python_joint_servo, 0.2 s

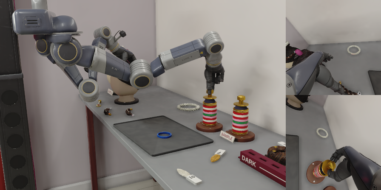R joints 5 72 34 45 3 -99 -69, 661 -273 929, 0 1 -100, 65 76 0, 31, tips 15 23 124, 24 69 125, 6 69 125, -10 40 66, -21 39 59. L joints -48 49 42 121 -38 -108 10, 474 140 982, 16 -30 -94, -88 -48 0, 96, tips 15 12 123, 21 -106 124, 4 -106 125, -13 -107 122, -28 -104 102. Torso joints 508. Base. Camera -120 -1322 1209, 40 89 -22, 91 -41 -3
right.servo_j([0.084, 1.258, 0.593, 0.783, 0.046, -1.732, -1.208])
right.gripper.move(0.031)
right.move_thumb(0.015, 0.023, 0.124)
right.move_index(0.024, 0.069, 0.125)
right.move_middle(0.006, 0.069, 0.125)
right.move_ring(-0.010, 0.040, 0.066)
right.move_little(-0.021, 0.039, 0.059)
left.servo_j([-0.835, 0.862, 0.741, 2.118, -0.670, -1.880, 0.177])
left.gripper.move(0.096)
left.move_thumb(0.015, 0.012, 0.123)
left.move_index(0.021, -0.106, 0.124)
left.move_middle(0.004, -0.106, 0.125)
left.move_ring(-0.013, -0.107, 0.122)
left.move_little(-0.028, -0.104, 0.102)
torso.move(0.508)
base.move(0.000, 0.000, 0.000)

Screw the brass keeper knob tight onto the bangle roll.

right.servo_j([0.131, 1.317, 0.572, 0.640, 0.079, -1.757, -1.334])
right.gripper.move(0.024)
right.move_thumb(0.015, 0.025, 0.124)
right.move_index(0.024, 0.064, 0.125)
right.move_middle(0.006, 0.064, 0.125)
left.servo_j([-0.835, 0.862, 0.741, 2.119, -0.671, -1.881, 0.176])
